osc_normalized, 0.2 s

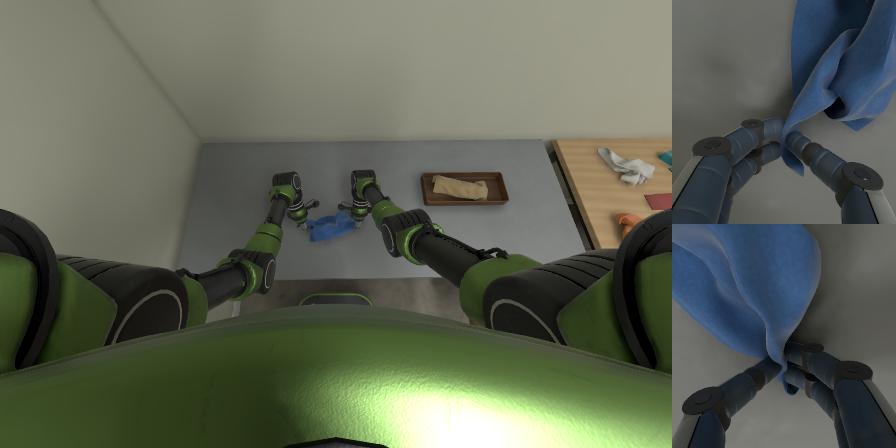R 490 -92 818, 5 -1 -100, 100 -8 5, 0, tips 0 -10 145, 12 6 147, -12 7 147. L 470 140 852, 9 0 -100, -93 -36 -8, 0, tips 0 10 146, 12 -8 147, -12 -8 147. Base. Head 0 69. Camera 90 0 1802, 36 0 -93, 0 -100 0

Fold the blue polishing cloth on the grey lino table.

[-0.010, -0.014, 0.023, 0.000, 0.000, 0.000, 1.00, 0.000, 0.000, 0.000, 0.000, 0.000, 0.000, 0.000, 0.000, 0.000, -0.003, 0.004, 0.010, -0.001, 0.002, -0.014, 1.00, 0.000, 0.000, 0.000, 0.000, 0.000, 0.000, 0.000, 0.000, 0.000, 0.000, 0.000, 0.000, 0.000, 0.000]
